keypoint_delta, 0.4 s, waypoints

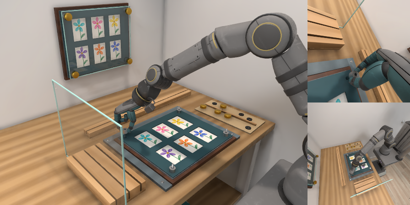R -83 457 701, 0 100 0, -98 0 22, 5, tips 13 27 104, 13 52 105, 5 38 52. Base. Camera 511, 1 45 89, 100 -2 0

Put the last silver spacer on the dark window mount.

R500519500495501501506501499t501512496i502488496m500500500 B500500500
